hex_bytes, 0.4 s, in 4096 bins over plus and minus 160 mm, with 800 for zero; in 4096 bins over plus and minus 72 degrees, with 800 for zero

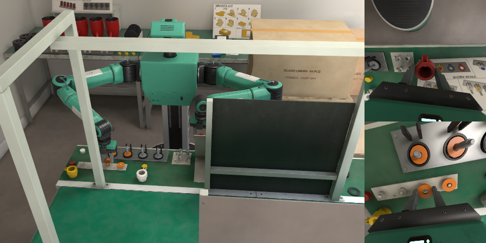R -415 1249 1478, -1 100 0, 100 1 -9, 37. L 81 1160 1556, 0 100 0, 96 0 -28, 52. Base. Camera 1293, -1 56 83, 100 2 0

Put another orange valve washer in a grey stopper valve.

986AEF5E5800800800C1A7FF7FB7FF8008008009EC800800800
